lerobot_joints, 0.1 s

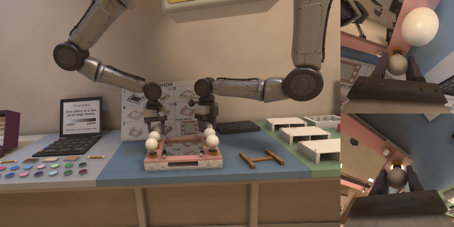R joints 0 6 -68 99 2 -93 13, 171 59 84, 0 0 -100, 82 -57 0, 43. L joints -5 57 -67 121 16 -65 -88, 135 270 84, 0 0 -100, -36 93 0, 44. Torso joints 647. Base. Camera -656 9 361, 94 23 -24, 22 -97 -8
{"right_j1.pos": -0.3, "right_j2.pos": 6.1, "right_j3.pos": -68.2, "right_j4.pos": 99.2, "right_j5.pos": 1.8, "right_j6.pos": -93.2, "right_j7.pos": 13.0, "right_grip.pos": 46, "left_j1.pos": -4.7, "left_j2.pos": 57.4, "left_j3.pos": -67.1, "left_j4.pos": 120.9, "left_j5.pos": 16.0, "left_j6.pos": -65.4, "left_j7.pos": -88.3, "left_grip.pos": 46, "t1.pos": 647.3, "forward.pos": 0.0, "left.pos": 0.0, "turn_left.pos": 0.0}

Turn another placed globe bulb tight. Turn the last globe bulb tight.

{"right_j1.pos": -7.3, "right_j2.pos": 2.8, "right_j3.pos": -59.8, "right_j4.pos": 99.1, "right_j5.pos": -4.8, "right_j6.pos": -93.4, "right_j7.pos": 31.6, "right_grip.pos": 43, "left_j1.pos": 1.8, "left_j2.pos": 58.7, "left_j3.pos": -75.3, "left_j4.pos": 120.9, "left_j5.pos": 15.8, "left_j6.pos": -63.6, "left_j7.pos": -111.9, "left_grip.pos": 44, "t1.pos": 647.4, "forward.pos": 0.0, "left.pos": 0.1, "turn_left.pos": 0.0}
